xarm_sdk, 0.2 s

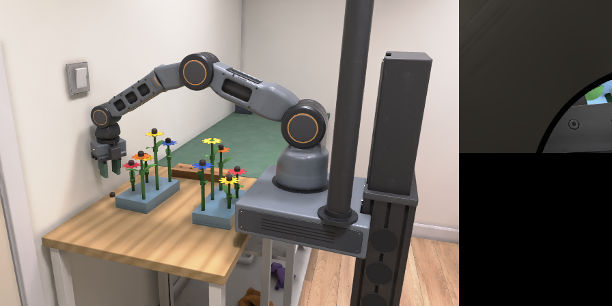R 664 55 93, 6 -3 -100, -40 -92 0, 32. Base. Camera -130 997 544, 36 -88 -31, -93 -38 1
arm.set_servo_cartesian([664.2, 55.1, 92.7, 179.8, -3.9, -23.3])
arm.set_gripper_position(288)
base.move(0.0, 0.0, 0.0)

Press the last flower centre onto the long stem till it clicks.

arm.set_servo_cartesian([666.7, 52.6, 86.1, 180.1, -6.2, -23.3])
